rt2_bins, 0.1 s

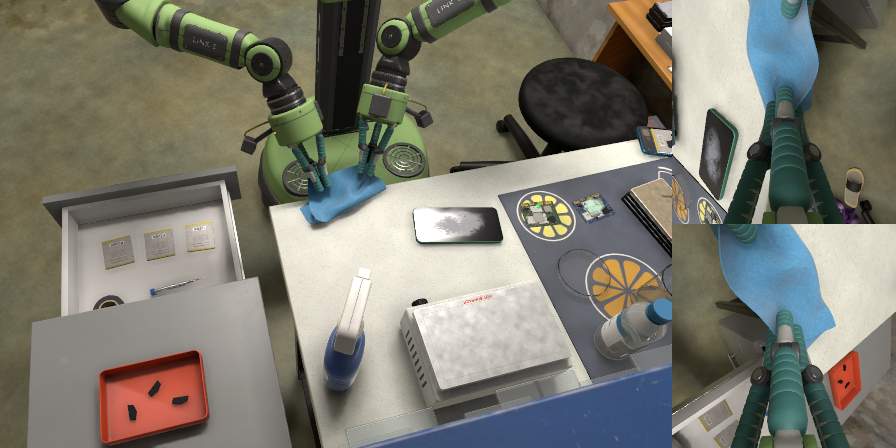R 488 -220 283, 63 25 -74, 68 27 68, 6. L 478 -133 288, 61 -36 -70, -74 -57 -35, 6. Camera 1010 -369 1051, -48 17 -86, 25 97 5

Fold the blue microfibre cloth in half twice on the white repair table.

0 131 126 132 128 128 126 254 133 126 130 128 128 128 255
